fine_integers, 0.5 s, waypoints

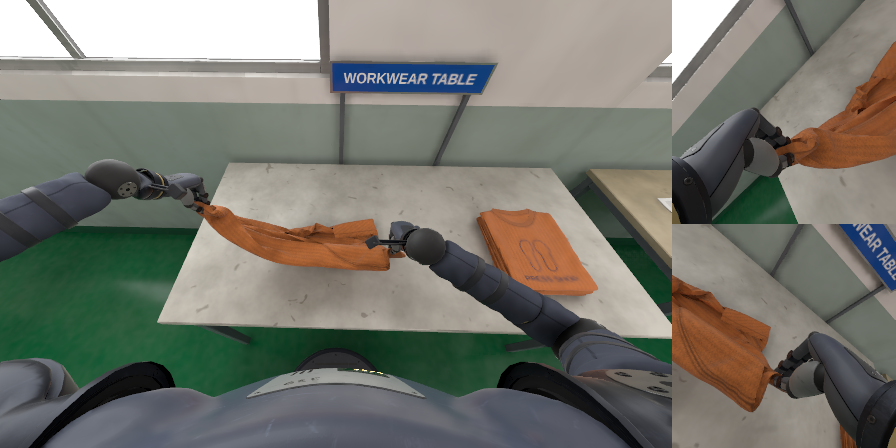R 446 -168 208, 0 0 -100, 100 -6 0, 0, tips 14 36 125, 20 51 126, 3 52 126, -13 47 122, -28 49 109. L 524 372 305, 0 0 -100, -97 23 0, 0, tips 14 -35 124, 22 -49 125, 3 -49 126, -13 -47 122, -28 -90 109. Base. Head 0 55. Camera 122 0 793, 57 0 -82, 0 -100 0
44591,-16772,20793,-22864,-21521,-37,14,1440,3594,12526,2024,5051,12565,330,5165,12649,-1278,4677,12194,-2806,4850,10873,52413,37195,30473,19479,-24629,-7,0,1439,-3487,12424,2241,-4924,12537,350,-4894,12646,-1264,-4742,12194,-2778,-9032,10885,0,0,0,10,9608

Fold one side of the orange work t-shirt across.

46265,-19905,27481,-24045,-20227,20,0,1720,5761,11737,1959,3842,12069,397,4512,12295,-1278,4668,12192,-2798,4847,10873,53350,35830,35509,21302,-23090,-12,0,1717,-5266,11809,1962,-3944,12164,459,-4225,12325,-1253,-4712,12146,-2734,-9032,10895,-1,1,-1,-8,9605
